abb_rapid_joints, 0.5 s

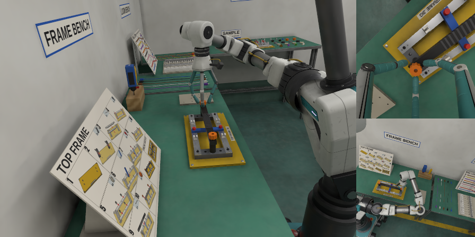R joints 119 75 -74 116 -76 112 -163, 451 -316 84, 0 0 -100, 89 46 0, 39, tips 0 -26 200, 22 13 199, -22 13 199. Torso joints 133. Base. Camera 447 649 510, 11 -88 -46, -99 -8 -7
MoveAbsJ [118.9,75.1,-74.3,116.5,-75.5,111.7,-162.8], vmax, fine, tool0;
g_MoveTo 38.6;
Set_thumb [0.0,-26.4,199.9];
Set_index [22.0,13.0,199.5];
Set_middle [-21.9,12.7,198.9];
Set_torso [132.8];
Set_base [0.0,0.0,0.0];

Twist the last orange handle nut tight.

MoveAbsJ [119.0,75.1,-74.3,116.5,-75.5,111.8,-162.6], vmax, fine, tool0;
g_MoveTo 6.4;
Set_thumb [0.0,1.8,192.5];
Set_index [-8.1,-5.7,188.9];
Set_middle [7.6,-4.0,189.2];
Set_base [-0.1,0.1,0.0];
